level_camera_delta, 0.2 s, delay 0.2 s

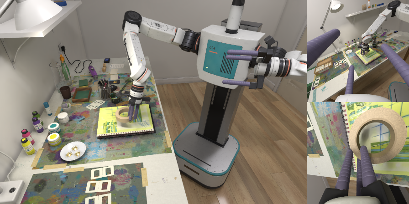R -116 658 770, -22 95 -24, -72 1 69, 24. L 278 291 644, -94 7 33, 33 -1 95, 116. Camera 750, 0 59 81, 100 0 0

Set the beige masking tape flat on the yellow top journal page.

R488531544501501500476 L499500500500500500500
